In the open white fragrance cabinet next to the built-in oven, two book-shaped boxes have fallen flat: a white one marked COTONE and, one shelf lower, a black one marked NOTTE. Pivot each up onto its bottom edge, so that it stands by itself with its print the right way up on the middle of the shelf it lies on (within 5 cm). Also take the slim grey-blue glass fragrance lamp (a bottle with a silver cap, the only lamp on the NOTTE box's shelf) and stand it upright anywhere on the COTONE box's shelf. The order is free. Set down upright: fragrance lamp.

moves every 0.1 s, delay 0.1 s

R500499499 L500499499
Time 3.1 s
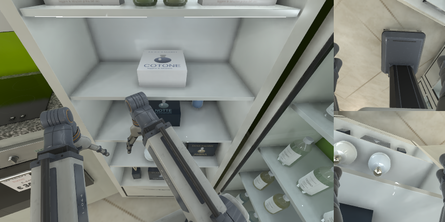C542 R474638345501600499407500464126t500425646i512574647m488574647e486586326 L416638326500600499593500536126t500575645i512426647m488426647e424586304

R500496499 L500496499
R500490499e500491500 L501490499e500491500
R501483500e500484500 L501483500e500484500
R501482500e500482500 L501482500e500482500
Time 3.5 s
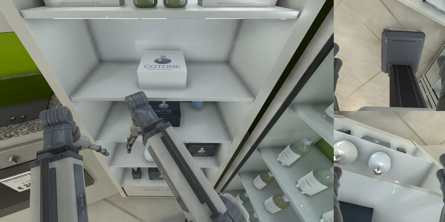C542 R479637345501600499407500464126t500425646i512574647m488574647e491586327 L421637327500600499593500536126t500575645i512426647m488426647e429586305

R501487499 L500487499
hold
hold
hold
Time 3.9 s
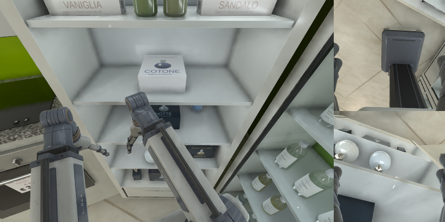C542 R473637345501600499407500464126t500425646i512574647m488574647e485585327 L415637326500600499593500536126t500575645i512426647m488426647e422585305

hold
R495495502500505504500t500505500i500495500m500495500 L502495504503499499500t500495500i500505500m500505500
R490490504499510508500 L503491509505498497500
R487484505498514512500t500504500i500496500m500496500 L504487512507497496500t500495500i500505500m500505500
R486479504497517515500t500504500i500496500m500496500 L504485514509496495500t500496500i500504500m500504500
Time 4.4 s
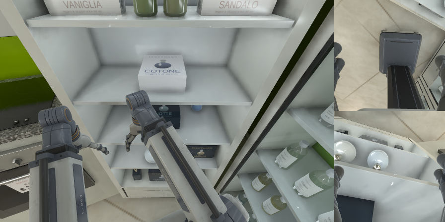C542 R470635346495600499405495471123t500429646i512569647m488569647e486583328 L415635328502600503593497537124t500571646i512430647m488430647e422584305

R488475502495519516500i500496500m500496500 L506483514510496494500t500496500i500505500m500505500
R490472500493520516500t500503500i500496500m500496500 L507481513510496493500i500504500m500504500
R493470498492520515500t500503500i500496500m500496500 L507479512510496493500t500497500i500504500m500504500
R496468496491520515500i500496500m500496500 L507478511510495492500i500504500m500504500
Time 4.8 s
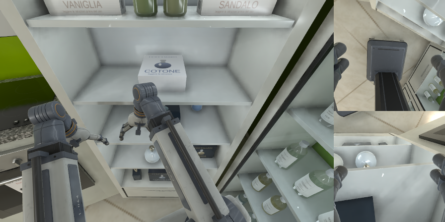C542 R464626347474596497404473497114t500433646i512564647m488564647e492577330 L418629334510598516590484541113t500566646i512436647m488436647e420579303

R498467495490519515500t500503499i500496499m500496499 L508478510510495492500t500497500i500504500m500504500
R500466495489519514500t500503499i500497499m500497499 L508477509510496492500t500497500i500504500m500504500
R502465495488519514500t500503500i500496500m500496500 L509476509509496493500t500497500i500504500m500504500
R503464494488518514500t500503500i500495500m500495500 L509475509509496492500t500497500i500504500m500504500
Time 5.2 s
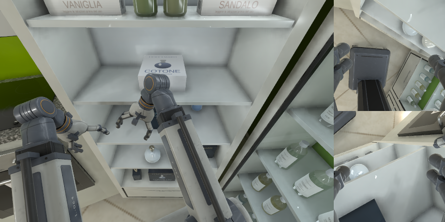C542 R463612346453588495415456529105t500437645i512559647m488559647e500571330 L421620339519593530584469544105t500563646i512441647m488441647e418575301

R505463495487518513500t500504500i500495500m500495500 L509475509509496492500t500497500i500504500m500504500
R506463495486518513500t500504500i500495500m500495500 L508474508509496492500t500497500i500504500m500504500
R508463496485518513500t500504500i500495500m500495500 L508474509509495492500t500497500i500504500m500504500
R510464496485517513500t500503500i500495500m500495500 L509474509508496492500t500496500i500504500m500504500
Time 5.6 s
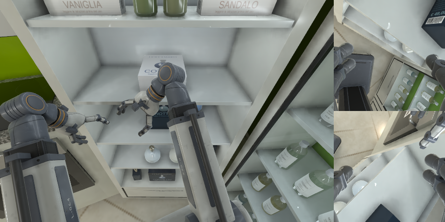C542 R464597344436576495436450558095t500442645i512554646m488554646e509565328 L425609344527586543577454544096t500559646i512445647m488445647e417570298

R511464498485517513500t500504500i500495500m500495500 L509474509508496492500t500496500i500504500m500504500
R512466499484517513500t500504500i500495500m500495500 L508473509508496492500t500496500i500505500m500505500
R513467501484516513500t500504500i500495500m500495500 L507474509507496492500t500496500i500505500m500505500
R514469503484516513500t500504500i500495500m500495500 L507474510507496493500t500496500i500505500m500505500
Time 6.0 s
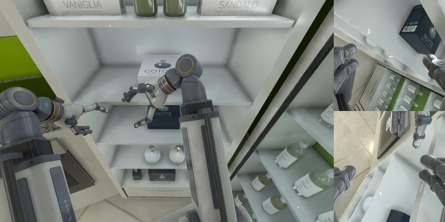C542 R468582343422562498463456582085t500446645i512548646m488548646e518560326 L428599348533577554569441543087t500554646i512450647m488450647e417565296

R515471506484516513500t500504500i500495500m500495500 L507475511507497493500t500496500i500505500m500505500
R515473508483516513500t500505500i500495500m500495500 L507475511506497493500t500496500i500505500m500505500
R516476511483515513500t500505500i500495500m500495500 L506476512506497493500t500496500i500505500m500505500
R517479514483515513500t500504500i500495500m500495500 L507476513506497493500t500496500i500505500m500505500
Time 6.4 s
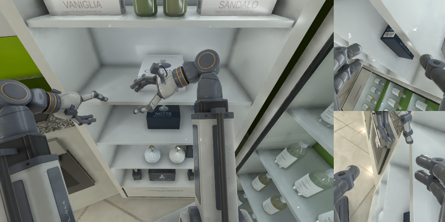C542 R474569346412547505490473596074t500451645i512542646m488542646e528557325 L431588353538569562560431540076t500550646i512456647m488456647e417561297

R518482517483515513500t500504500i500495500m500495500 L507476513506497493500t500496500i500505500m500505500
R518485519483515513500t500505500i500495500m500495500 L507476514506497493500t500496500i500505500m500505500
R519487521483515514500t500505500i500495500m500495500 L507477516506497493500t500496500i500505500m500505500
R520489522483515514500t500505500i500495500m500495500 L507479518506497493500t500496500i500505500m500505500
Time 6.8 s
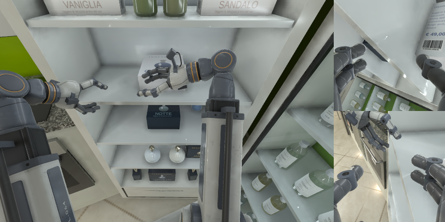C542 R481561353406532515515498599063t500456645i512536646m488536646e536558326 L434578359541560569551422537066t500545646i512462647m488462647e417557299

R520491524483514514500t500505500i500495500m500495500 L506480519505497493500t500495500i500505500m500505500
R520493526483514514500t500505500i500495500m500495500 L506480521505497493500t500495500i500505500m500505500
R521493527483514513500t500505500i500495500m500495500 L506480523505497493500t500495500i500505500m500505500
R522493528483514513500t500505500i500495500m500495500 L506481524505497493500t500495500i500505500m500505500
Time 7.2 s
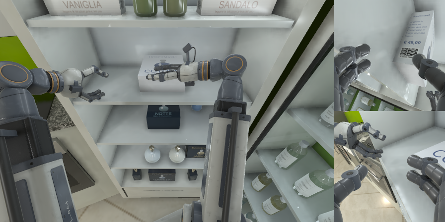C542 R489557363406518528532527591051t500462645i512531647m488531647e542562328 L437570367544550575541415533055t500539646i512467647m488467647e418554303

R522493529483514513500t500505500i500495500m500495500 L505483525505498493500t500495500i500505500m500505500
R523493531482514514500t500505500i500495500m500495500 L505484527505498493500t500495500i500505500m500505500
R523492531482514514500t500505500i500495500m500495500 L504485528505497493500t500494500i500506500m500506500
R524493532482514513500t500505500i500495500m500495500 L505486529505497493500t500494500i500505500m500505500
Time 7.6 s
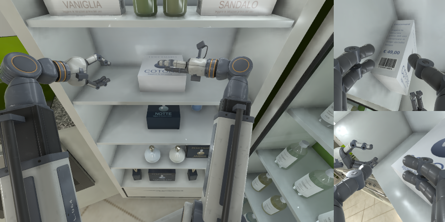C542 R499555376410510542540555573040t500468645i512525647m488525647e548563331 L439562379546541579532410529043t500534646i512473647m488473647e418552311

R524493532482514513500t500505500i500495500m500495500 L506488530504498493500t500494500i500506500m500506500
R525494533482514513500t500505500i500495500m500495500 L506490532503498493500t500494500i500506500m500506500
R525495533481513513500t500505500i500495500m500495500 L507492532503499493500t500494500i500506500m500506500
R526496533481513513500t500505500i500495500m500495500 L509494532503499493500t500494500i500506500m500506500
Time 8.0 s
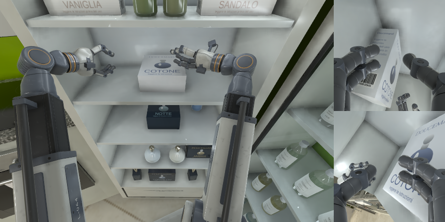C542 R509552391418506557539579547028t500475645i512519647m488519647e552562336 L442558392547532582521406525029t500526646i512480647m488480647e419552321

R526498533482513513500t500505500i500495500m500495500 L509496533502499493500t500494500i500506500m500506500
R526500533482513513500t500505500i500495500m500495500 L510498533501500494500t500494500i500506500m500506500
R527503532481513513500t500505500i500495500m500495500 L509500533500500494500t500494500i500506500m500506500
R526507531481513513500t500505500i500495500m500495500 L509501533500501494500t500494500i500506500m500506500
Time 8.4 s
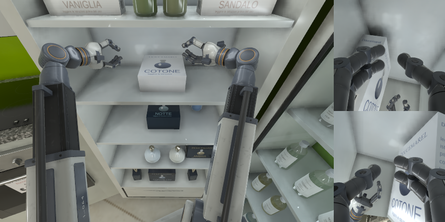C542 R520552405428509569529594517016t500481645i512513647m488513647e557560343 L446556406549526583512403523015t500519646i512487647m488487647e421553334

R524510528483512511500t500505500i500495500m500495500 L508503530500501494500t500494500i500506500m500506500
R521511525485510510500t500505500i500495500m500495500 L507504526499501495500t500494500i500506500m500506500
R518511520488509509500t500505500i500495500m500495500 L506505522499501496500t500494500
R515511516490508507500t500505500 L504505519499502497500t500494499
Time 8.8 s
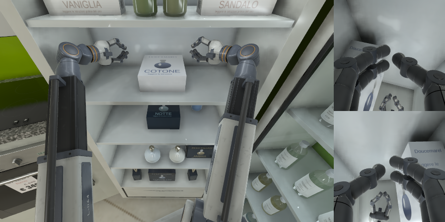C542 R531556418438516577513599489004t500487645i512508647m488508647e561559351 L450558419552523582504403524001t500511646i512494647m488494647e422555346

R512510513491506506500t500505500 L503505515499502497500t500495498i500504498m500504498
R510508511493505505500t500505500 L503504512t500490495i500508496m500508496
R507505506496503503500t500503499i500497499m500497499 L502501506500500499500t500483490i500514492m500514492
Rt500512494i500490495m500490495 Lt500484491i500513493m500513493
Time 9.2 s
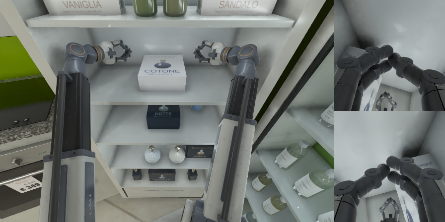C542 R537561424444521580502597476000t500493646i512504647m488504647e563560355 L452560426555522581501403525000t500506645i512497646m488497646e422557354

Rt500519489i500484492m500484492 L500499498t500491496i500507497m500507497
Rt500523485i500481489m500481489 Lt500498500i500501500m500501500
R499498498t500516491i500487493m500487493 Lt500501500i500499500m500499500
Rt500508495i500493496m500493496
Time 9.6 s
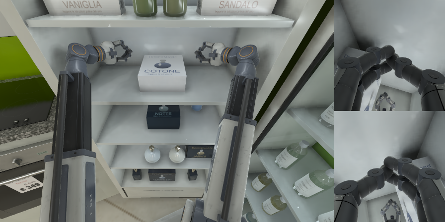C542 R537562425444521580500597475000t500497643i512500645m488500645e563560356 L452561427555522581501403525000t500505644i512498646m488498646e422557355

R499497498t500502499i500498499m500498499 L500497498
R499497497t500497501i500502501m500502501 L500497497
R499497497t500498500 L500497497
hold
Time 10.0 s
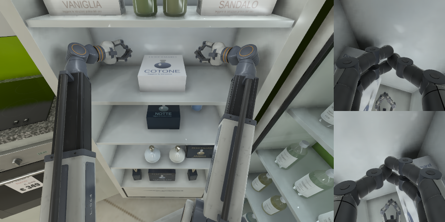C542 R537561424444521580501597475000t500494644i512502646m488502646e563560355 L452560427555522581501403525000t500506644i512497646m488497646e422557354

Li500501500m500501500
Lt500499500
R499501500499500500500 L500501500
R495508503496501500500 L503509503497501500500
R491517508493501500500 L507518506493501499500
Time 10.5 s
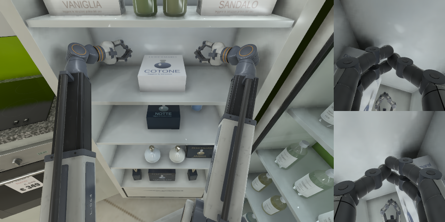C542 R537562425444522580501596473000t500494644i512502646m488502646e563560355 L452561427555522581501403526000t500506644i512497646m488497646e422557354

R488522511491501500500 L510524509490502499500
R487524511490501500500 L511526509490502499500
R487522508492501500500t500501500 L512524506492501500500
R487519504494500500500 L512521503494500500500
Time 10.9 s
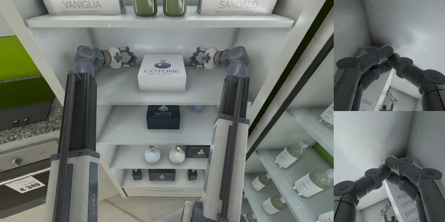C542 R532572429446532577500592461000t500494644i512502646m488502646e559563360 L456572431557531576500408538000t500506644i512497646m488497646e424561360

R488515501495500500500 L512515500496500500500
R490511499 L509512499497500500500
R494506499i500499500m500499500 L505506498498500500500
R498501498499500500500
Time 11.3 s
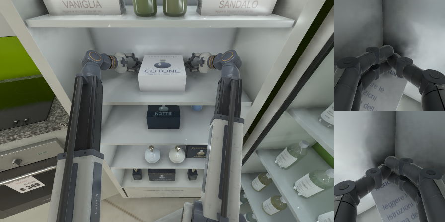C542 R527579430446536576499590456000t500494644i512503646m488503646e555566362 L461579431557536574501410543000t500506644i512497646m488497646e428565362

Rt500501500
R500498498500500500500 L500498499
R498498499 L501499499
R492498499 L507499499
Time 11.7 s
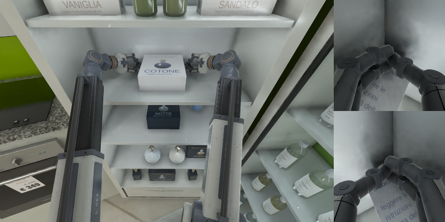C542 R527579430446537575499590456000t500494644i512502646m488502646e554566362 L461579431557536574501410544000t500506644i512497646m488497646e429565362

R487497499501500500500 L513499499
R487497498 L513498498
R491498498 L508498498
R492498498500499501500 L507497498m500501500
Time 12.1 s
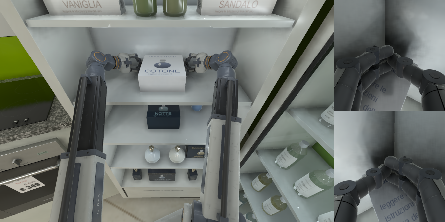C542 R524579430446537576499590456000t500494644i512502646m488502646e551567362 L465579431556536574501410544000t500506644i512497646m488498645e432565362

hold
hold
R494497498501499500500 L506497498
R494492498504499500500 L506492498504501500500
R494486498508499500500m500501500 L507486498508501500500
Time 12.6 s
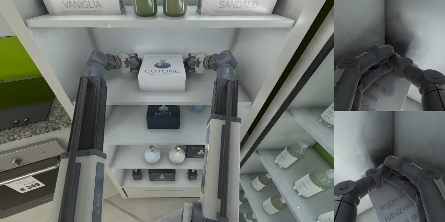C542 R523579430446536576499590456000t500494644i512502646m488501645e551567362 L465579431556536574501410544000t500506644i512497646m488498645e432565362

R494480498511499500500 L507480498511501499500
R494475499514499500500 L507475499514501499500
R493471499516499501500 L506471500516501499500
R493470500517499501500 L506469500517501500500
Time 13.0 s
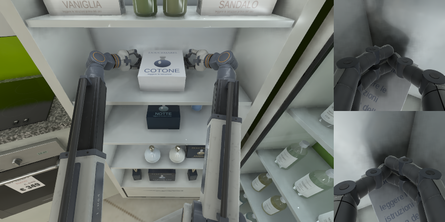C542 R523571431446525580500595470000t500494644i512502646m488502645e551566360 L465572432556525579501405530000t500506644i512497646m488498645e432565360

R494470500518499500500 L506469500518501500500
R494470501517499500500 L507470500517501499500
R494472501516499500500 L507472500516501499500
R494473501516499500500t500500499 L507473500516501500500
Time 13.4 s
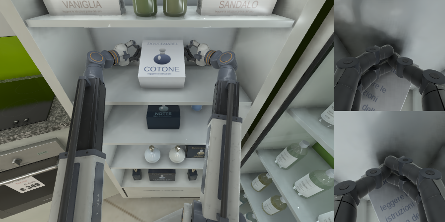C542 R523560431446506584500600493000t500494644i512502646m488502644e551566358 L465560432557506582501400507000t500506644i512497646m488498645e432565358

R494475500515499500500 L507474500515501500500
R493476499514499501500 L507476500514501499500
R493478498513499501500t500501500 L507477499513501499500
R493479498512499500500t500501500 L507479498512501500500m500499501
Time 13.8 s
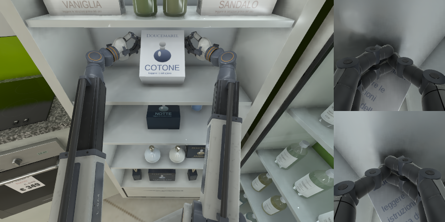C542 R523549432446489583501599514000t500493644i512502646m488502644e551567359 L465550433557489582500401487000t500506644i512497646m488499645e432565359

R493481498511499500500 L507481498511501500500
R494483498510499500500 L507483497510501500500
R493485496508499500500 L507485496509501500500t500499500
R493487492507499500500 L507487492508501500500
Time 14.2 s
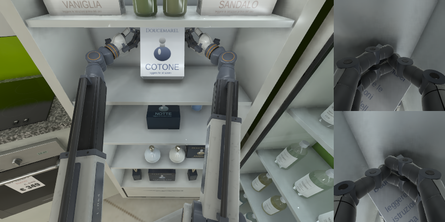C542 R523542432446476581501596528000t500494644i512502646m488502644e551567361 L465542433557477579500404472000t500506644i512497646m488499645e432565361

R493490482507499500500 L507491482506501500500
R493494473506499500500 L507494472505501499500t500499499
R493497466 L507497466
R493500466502499500500t500501500 L507499466502501500500t500499499
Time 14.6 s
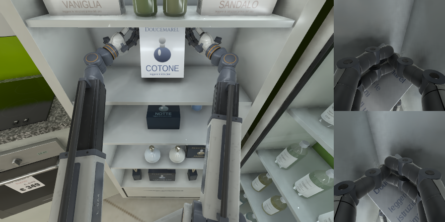C542 R523539426446469578501593537000t500493644i512502646m488500644e551568356 L465539427556470577500407464000t500507645i512497646m488500644e432566356

R494501469m500504503 L506501469m500496502
R494501473 L506501472
R494501477499499499500t500501499m500505503 L506501477t500499499i500501500m500495503
R494502480 L506502480499501501500m500495503
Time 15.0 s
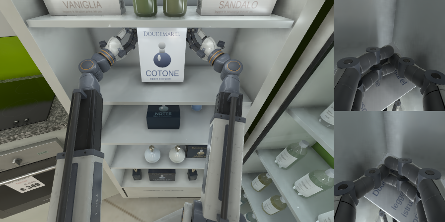C542 R523539414446468578500592539000t500492645i512502646m488498643e550570345 L465539415556468576499407462000t500508645i512498646m488502643e433568345

R494502484499499499500 L506502484
R494501487m500506503 L506501487499501501500m500494503
R494501493499499500500 L506500492
Rt500501500
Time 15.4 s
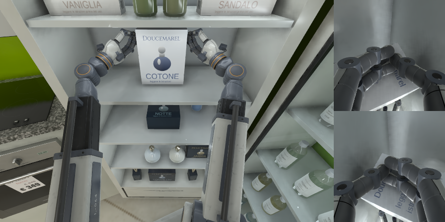C542 R523539407446469578500593537000t500492644i512502646m488498643e550570339 L465540408556469577499407463000t500509644i512499646m488502643e433568338

Lm500494503
Lt500499500
hold
Rt500501499 Lm500494503
Rm500507503
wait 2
Rt500501500 Lt500500499m500493503
R495500500500500499500t500500499
Rt500500499 L505500500
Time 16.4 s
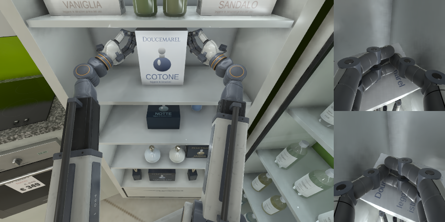C542 R522540406446469578500593537000t500491644i512502646m488498642e549571338 L465540407557470577500407463000t500509644i512498646m488501643e433568337

Rt500500499
R496499500t500500501
Rt500500501
Rm500507504
R499500499 L500500498
R505500497 L489500495
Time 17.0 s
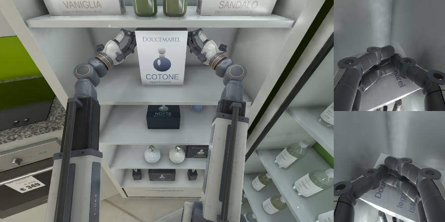C542 R522539406446469578500593537000t500491644i512502646m488499642e549570338 L465540407557470577500407463000t500509644i512499646m488501642e433568337

R514500495 L481502488499501502500t500502501i500497501m500491504
R522499493t500503499i500498499m500501501 L483508474497502507500t500519504i500480504m500478505
R522498492t500514493i500490494m500490495 L497515462495504511500t500536505i500463504m500458504
R513498495t500523485i500482489m500481489 L511520456494505514500t500546500i500452500m500457501
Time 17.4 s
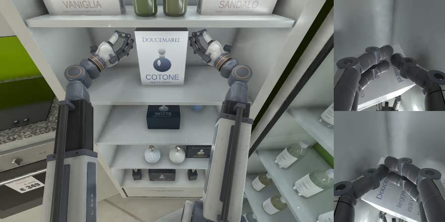C542 R527540404445470578500593537000t500491644i512502646m488505646e554571336 L460542402559474576503406465005t500514645i512493647m488490647e428568332

R504499498t500522485i500482489m500482489 L520521456494505515500m500467498
Rt500514491i500487493m500488494 L525521457494506516500i500477497m500481497
Rt500507497i500493497m500494498 L530520459493507516500
Rt500501499i500498499m500499500 L532520461493507515500i500495499
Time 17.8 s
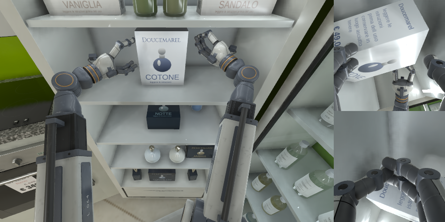C542 R531540404445469578500593537000t500497641i512499644m488500643e556570336 L467551384568493573520406472094t500558646i512448648m488446648e430567318

Rt500495502i500503501m500503502 L534520463493507515500t500500499i500498499m500499499
Rt500495502i500503502m500504502 L536520465493507515500t500499500
Ri500503501 L537521467493507516500
Rt500497501 L538523468494507516500
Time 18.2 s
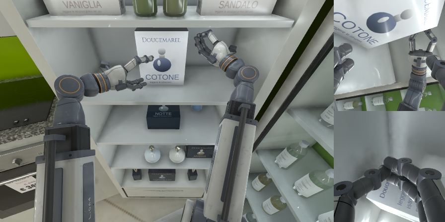C542 R531540404445469578500593537000t500493642i512501645m488503645e556571336 L481561368574515566538410478099t500559645i512443647m488443647e438565307

Rt500501499i500499499m500498499 L538524470494507515500
Rt500513493i500490494m500489494 L539526473494506515500
Rt500523486i500482489m500481489 L539528477494506515500
Rt500522487i500482490m500482490 L539531481495506516500
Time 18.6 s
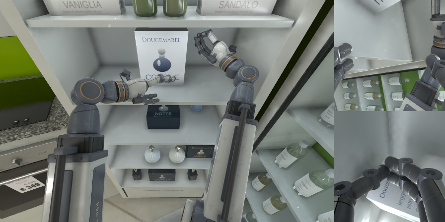C542 R531540404445469578500593537000t500493642i512501645m488502645e556571336 L497572356573537557555419482098t500558645i512443647m488443647e451564301

Rt500514492i500488494m500489494 L538535486496505516500
Rt500507496i500494497m500494497 L537538492497504515500
Rt500501500i500498500m500499500 L535540497499503514500
Rt500495503i500503502m500504502 L534541500500502514500
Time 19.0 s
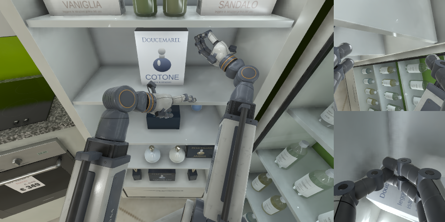C542 R531540404445469578500593537000t500497641i512500644m488500644e556571336 L513587350566556550571432481098t500558645i512443647m488443647e466567299

Rt500494503i500503502m500504502 L532543503502502514500
Rt500495501 L531544505504501513500
Rt500497501 L528545508506500512500
Rt500502499i500499499m500498499 L526545511508499510500
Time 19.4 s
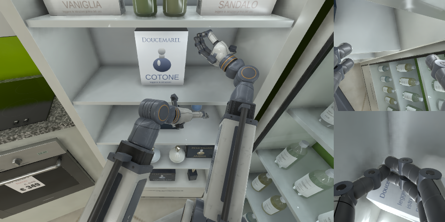C542 R531540404445469578500593537000t500492643i512503646m488504646e556571336 L526606351556567550582448478098t500558645i512443647m488443647e482576301

Rt500514493i500490494m500489494 L523545516510499509500
Rt500524486i500482489m500481489 L519544522512498508500
Rt500523486i500482489m500482489 L515540530515497507500
Rt500514492i500488494m500488494 L512533538516496506500
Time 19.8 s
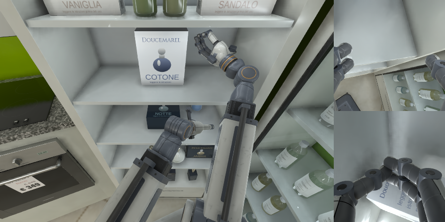C542 R531540404445469578500593537000t500496641i512500644m488500644e556571336 L536625358545566560589463473098t500558645i512443647m488443647e494591302

Rt500506497i500493497m500494497 L511525544517496505500
Rt500501500i500498500m500499500 L511517549517496505500
Rt500495503i500503502m500503502 L510511552517496505500
Rt500494502i500503501m500503502 L508507553517496505500
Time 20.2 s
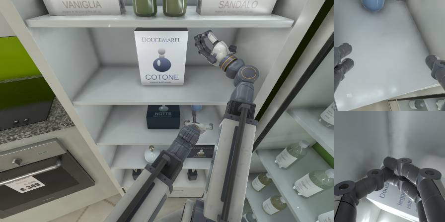C542 R531540404445469578500593537000t500497641i512501645m488501645e556571336 L542637376537554576593478470098t500558645i512443647m488443647e503606310

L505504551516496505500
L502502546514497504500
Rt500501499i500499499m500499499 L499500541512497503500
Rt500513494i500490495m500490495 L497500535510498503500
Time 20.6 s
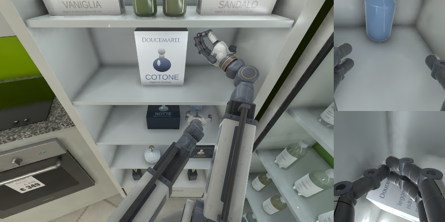C542 R531540404445469578500593537000t500492643i512503646m488504646e556570336 L545639397530538587595491471098t500558645i512443647m488443647e511615323

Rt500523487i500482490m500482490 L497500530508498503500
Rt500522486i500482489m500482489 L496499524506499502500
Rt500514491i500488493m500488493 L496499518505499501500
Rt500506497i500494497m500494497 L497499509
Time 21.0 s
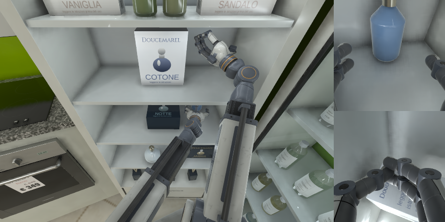C542 R531540404445469578500593537000t500498640i512500644m488500644e556571336 L545640410527529592596499472098t500558645i512443647m488443647e513620333

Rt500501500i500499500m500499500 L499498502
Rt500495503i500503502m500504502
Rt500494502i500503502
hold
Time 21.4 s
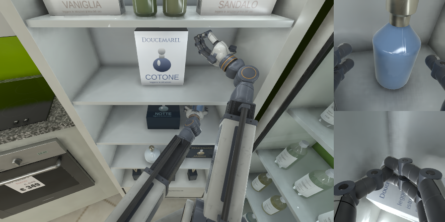C542 R531540404445469578500593537000t500496642i512502645m488502646e556571336 L544640413526527593596500473098t500558645i512443647m488443647e513621335

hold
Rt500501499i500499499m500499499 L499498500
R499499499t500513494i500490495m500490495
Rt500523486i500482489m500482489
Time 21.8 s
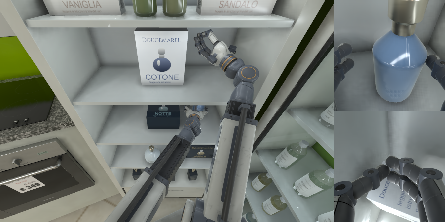C542 R531540404445469578500593537000t500492643i512503646m488504646e556571336 L544640413526527593596500473098t500558645i512443647m488443647e513621335

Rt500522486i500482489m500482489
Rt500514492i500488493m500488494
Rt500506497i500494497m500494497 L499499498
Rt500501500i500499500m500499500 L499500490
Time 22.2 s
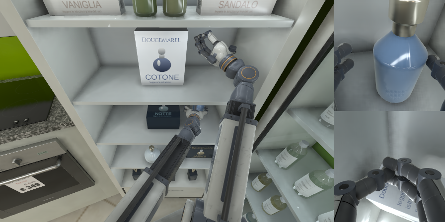C542 R531540404445469578500593537000t500499640i512500644m488500644e556571336 L544640413526527593596499473098t500558645i512443647m488443647e513621336

Rt500494503i500504502m500503502 L500503481501500500500
Rm500503502 L502505480
Rt500495502i500503501 L504507487501500500500
L505507500
